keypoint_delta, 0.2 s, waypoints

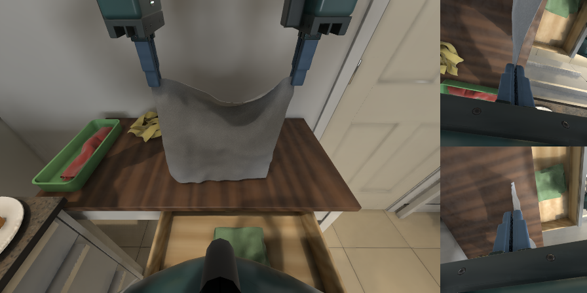R 140 117 319, 0 100 -1, 0 -1 -100, 2. L -120 119 318, 0 100 1, 1 1 -100, 2. Base. Head 0 42. Camera 1280, 0 67 74, 100 0 0

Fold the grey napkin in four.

R500500500499499504499499495 L499500500502500496502500505 E500502
